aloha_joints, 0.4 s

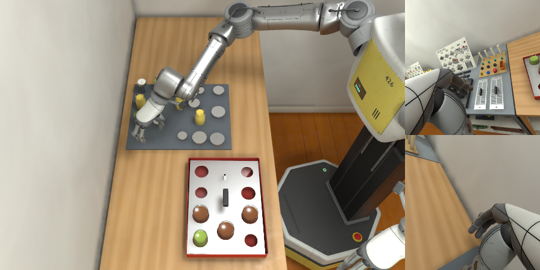R joints 66 45 -74 77 61 -44 33, 808 -196 122, 0 0 -100, 93 38 0, 61, tips 12 12 134, 26 90 136, 7 89 135, -11 43 71. L joints 66 132 -65 133 -91 51 -133, 384 449 362, 0 0 -100, -95 -30 0, 104, tips 9 10 133, 25 -112 135, 6 -113 135, -11 -113 131. Torso joints 790. Base. Camera 809 595 1268, -13 -54 -83, -97 24 0
[1.157, 2.296, -1.139, 2.318, -1.588, 0.898, -2.324, 1.00, 0.009, 0.010, 0.133, 0.025, -0.112, 0.135, 0.006, -0.113, 0.135, -0.011, -0.113, 0.131, 1.154, 0.783, -1.293, 1.348, 1.061, -0.763, 0.581, 0.59, 0.012, 0.012, 0.134, 0.026, 0.090, 0.136, 0.007, 0.089, 0.135, -0.011, 0.043, 0.071, 0.790, 0.000, 0.000, 0.000]

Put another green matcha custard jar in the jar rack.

[1.157, 2.295, -1.138, 2.318, -1.589, 0.899, -2.323, 1.00, 0.009, 0.010, 0.133, 0.025, -0.112, 0.135, 0.006, -0.113, 0.135, -0.011, -0.113, 0.131, 1.125, 0.838, -1.253, 1.190, 1.202, -0.717, 0.402, 0.59, 0.013, 0.012, 0.134, 0.026, 0.090, 0.136, 0.007, 0.089, 0.135, -0.011, 0.044, 0.071, 0.790, 0.000, 0.000, 0.000]
